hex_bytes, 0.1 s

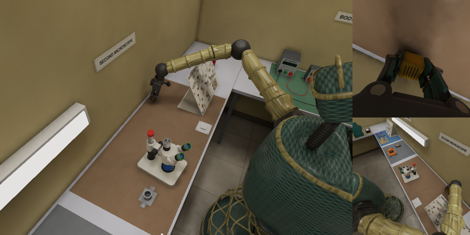R -85 976 1133, -22 97 4, -16 0 -99, 47. Base. Camera 1020, 5 72 69, 100 -7 0

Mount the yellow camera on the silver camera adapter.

8268587758068017E1B77800800800
